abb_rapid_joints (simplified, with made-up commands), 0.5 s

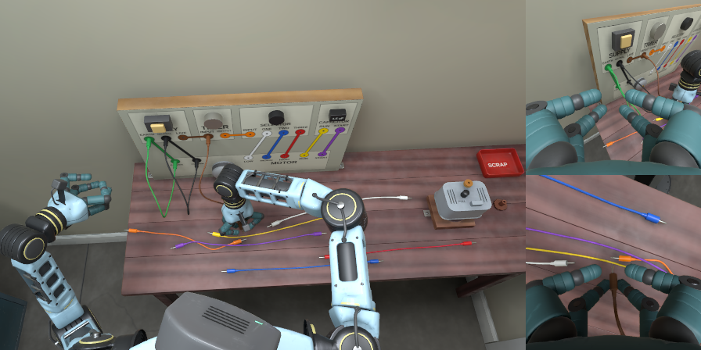R joints 92 12 -109 80 106 -81 -46, 440 -28 871, -22 -8 -97, -34 94 0, 25, tips 19 -21 109, 19 21 110, -19 11 132, -19 -11 132. L joints 18 27 29 134 66 -96 79, 474 293 1139, 79 -45 -42, -50 -87 0, 25, tips 19 20 109, 19 -21 109, -19 -17 131, -19 16 131. Torso joints 688. Base. Camera 30 -68 1996, 46 -3 -89, -6 -100 0
T_ROB_R: MoveAbsJ [92.3,11.9,-109.3,79.6,105.5,-81.4,-45.8], v10, fine, tool0;
T_ROB_R: g_MoveTo 25.0;
T_ROB_R: Set_thumb [18.6,-20.7,109.2];
T_ROB_R: Set_index [18.6,20.6,109.5];
T_ROB_R: Set_middle [-18.6,11.2,131.8];
T_ROB_R: Set_ring [-18.6,-11.0,131.7];
T_ROB_L: MoveAbsJ [17.8,27.1,29.3,133.8,65.8,-96.2,79.2], v10, fine, tool0;
T_ROB_L: g_MoveTo 25.3;
T_ROB_L: Set_thumb [18.6,20.4,109.4];
T_ROB_L: Set_index [18.6,-21.1,109.4];
T_ROB_L: Set_middle [-18.6,-17.1,131.2];
T_ROB_L: Set_ring [-18.6,16.4,130.6];
Set_torso [688.1];
Set_base [0.0,0.0,0.0];

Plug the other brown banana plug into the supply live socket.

T_ROB_R: MoveAbsJ [92.8,11.6,-108.3,77.8,106.0,-80.1,-37.1], v30, fine, tool0;
T_ROB_R: g_MoveTo 25.1;
T_ROB_R: Set_thumb [18.6,-21.0,108.9];
T_ROB_R: Set_index [18.6,20.5,109.7];
T_ROB_R: Set_middle [-18.6,-1.6,126.1];
T_ROB_R: Set_ring [-18.6,3.8,125.2];
T_ROB_L: g_MoveTo 25.2;
T_ROB_L: Set_thumb [18.6,19.9,108.8];
T_ROB_L: Set_index [18.6,-21.3,109.5];
T_ROB_L: Set_middle [-18.6,-17.5,130.8];
T_ROB_L: Set_ring [-18.6,16.4,130.7];
